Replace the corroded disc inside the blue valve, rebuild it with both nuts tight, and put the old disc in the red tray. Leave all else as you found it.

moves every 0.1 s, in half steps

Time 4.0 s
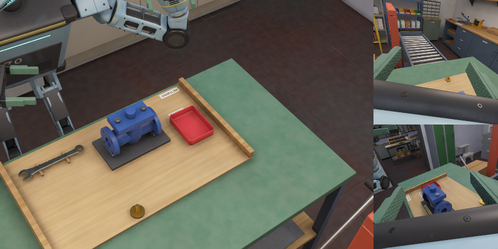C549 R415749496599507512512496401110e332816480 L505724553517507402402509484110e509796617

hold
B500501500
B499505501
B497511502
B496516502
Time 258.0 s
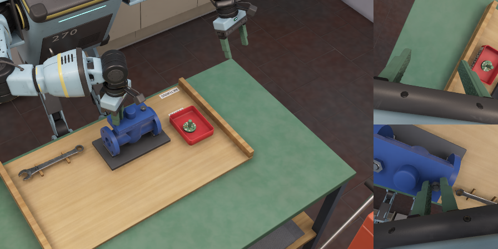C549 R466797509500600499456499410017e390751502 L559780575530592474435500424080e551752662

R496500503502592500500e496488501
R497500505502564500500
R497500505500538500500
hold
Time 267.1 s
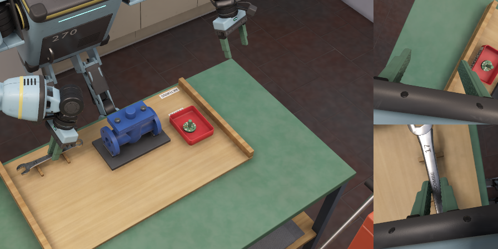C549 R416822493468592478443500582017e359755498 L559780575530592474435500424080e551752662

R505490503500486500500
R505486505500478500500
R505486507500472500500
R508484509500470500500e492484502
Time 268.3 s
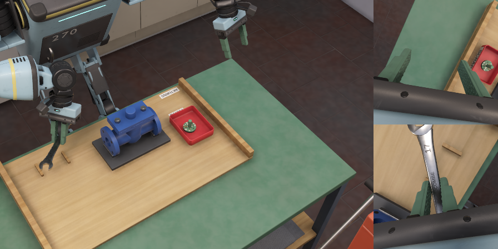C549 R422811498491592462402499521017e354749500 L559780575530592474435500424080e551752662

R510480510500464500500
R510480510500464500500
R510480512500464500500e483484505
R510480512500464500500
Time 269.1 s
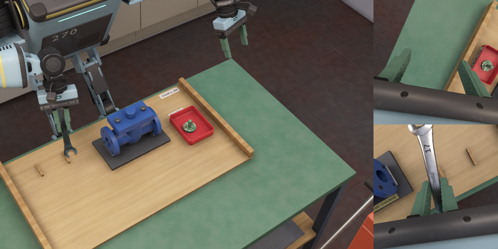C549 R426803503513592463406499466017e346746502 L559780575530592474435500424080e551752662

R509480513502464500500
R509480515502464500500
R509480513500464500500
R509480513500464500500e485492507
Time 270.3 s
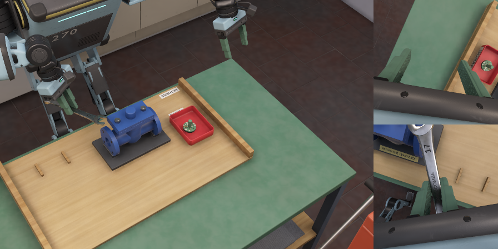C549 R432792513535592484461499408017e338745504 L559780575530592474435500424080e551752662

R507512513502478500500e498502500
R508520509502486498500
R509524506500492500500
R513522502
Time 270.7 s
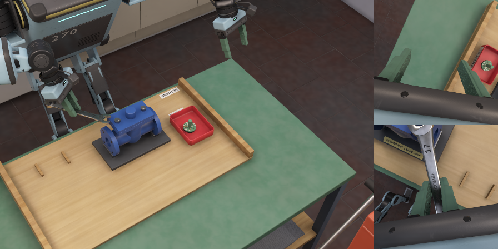C549 R434796515537592488471500404017e339747504 L559779575530592474435500424080e551752662

R516518501
R515512501
R515506501
R513502502500500500500
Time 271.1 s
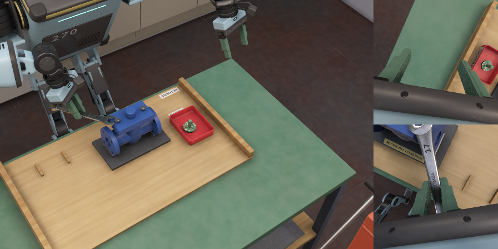C549 R437798515537592488471500404017e342747502 L559779575530592474435500424080e551752662

R513500502
R515500503
R513500504
R509500502
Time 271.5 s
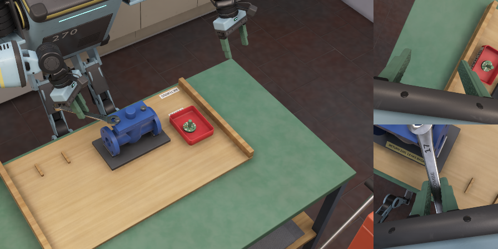C549 R440799515537592488470500405017e345747502 L559780575530592474435500424080e551752662

R507498503
R508498500500498500500
R510498500
R510500498
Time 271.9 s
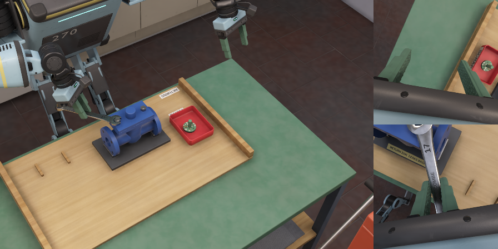C549 R442798515537592488471500404017e347747501 L559780575530592474435500424080e551752662

R508500498
hold
hold
hold
R505498505500508498500
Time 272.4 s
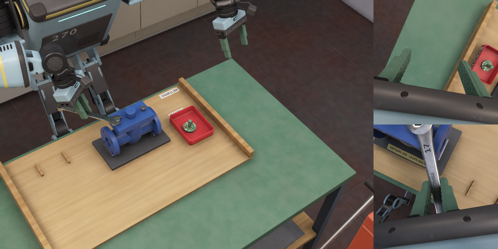C549 R442799515536592488471500404017e348747501 L559779575530592474435500424080e551752662

R507498513500516498500
R509498517500522498500e522484500
R512500518500524498500
R514500520500528498500
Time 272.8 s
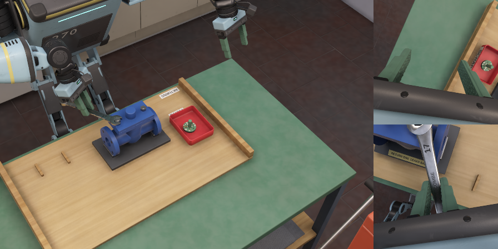C549 R443799519535592483456500410017e353744501 L559779575530592474435500424080e551752662

R516498521500530500500
R519498523500532500500
R521500523500534498500
R522500520500532498500e556482506
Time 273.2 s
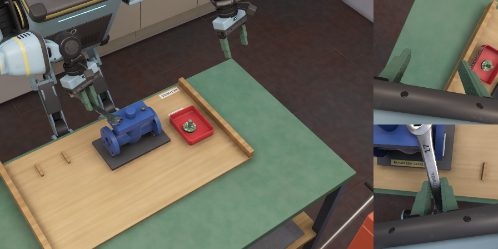C549 R446798524529592475436499423017e363741501 L559779575530592474435500424080e551752662

R522500520500532498500e559480509
R524500518500532498500e559484511
R526500517500532498500e557486511
R525500516500530498500
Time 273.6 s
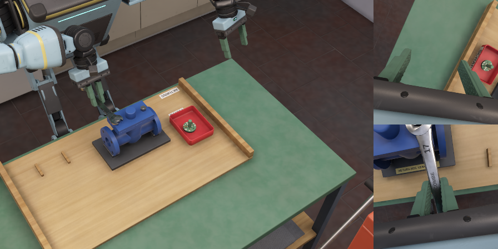C549 R450799528522592468419499441017e375737503 L559780575530592474435500424080e551752662

R525500512500528498500
R524498510500526498500
R522498508499522496500
R515500503499512496500
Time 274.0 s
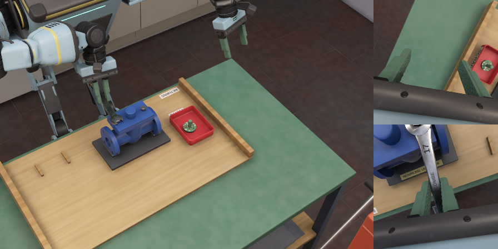C549 R454799530516592465410498456018e384736505 L559779575530592474435500424080e551752662

R511498502
hold
hold
R506498499502500498500
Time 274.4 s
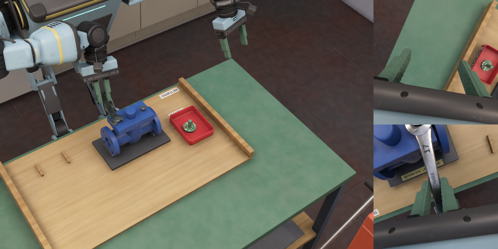C549 R454799530516592464410499457018e385736505 L559779575530592474435500424080e551752662

R504498497502496498500
R498500498500494498500
R494500501500492498500
R485498507
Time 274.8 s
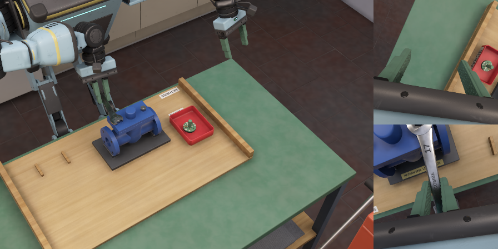C549 R453799531518592466412500453017e382736504 L559780575530592474435500424080e551752662

R481496516500496500500
R479492520
R480490522500498500500
R487488527500494500500
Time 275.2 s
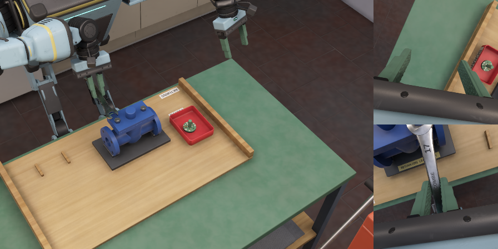C549 R449797535519592466413500451017e381735504 L559780575530592474435500424080e551752662

R496486531500490500500e510482510
R507488537500484500500
R515494536500480500500
R524498528500478502500
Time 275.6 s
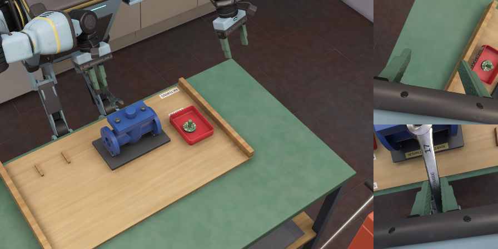C549 R450795542523592468419500442017e384732506 L559780575530592474435500424080e551752662

R531500514500478500500
R535504501500480500500
R533510494500486500500
R528514488500492498500
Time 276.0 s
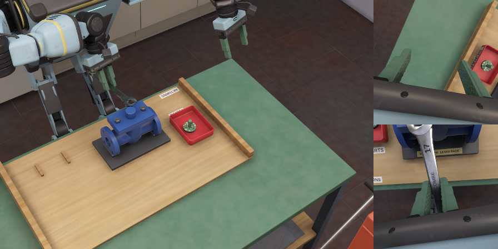C549 R458797543527592472428499430017e388735506 L559780575530592474435500424080e551752662

R522514488500496498500
R520510488500498500500
R518504488
R515500493
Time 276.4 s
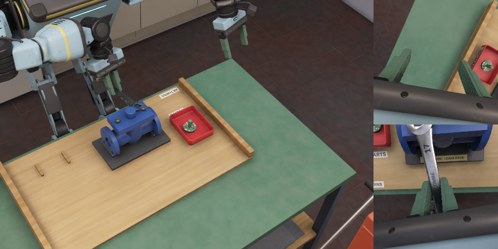C549 R462799541527592473430500429017e390737506 L559780575530592474435500424080e551752662

R513500495
R513500495
R510500498
R506498501
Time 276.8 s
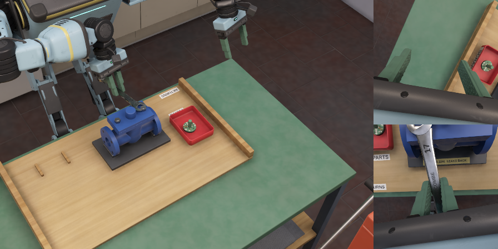C549 R465799540527592472429500429017e391737506 L559780575530592474435500424080e551752662

R506498501
R508500498e503492504
R511500494e503494504
R509498494
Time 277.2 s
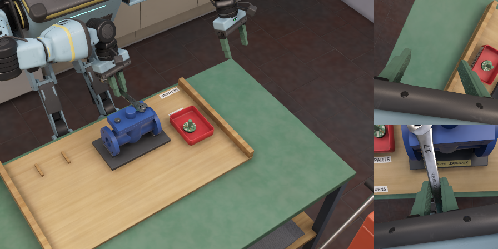C549 R466799539527592472429500430017e392737507 L559780575530592474435500424080e551752662

R507498495
hold
hold
hold
R509500502498508498500
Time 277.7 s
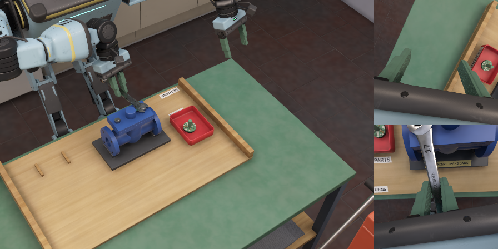C549 R467799539527592473429500430017e392737507 L559779575530592474435500424080e551752662

R514500508498518498500
R518498511500524498500
R520498510500526498500
R525498512498530498500
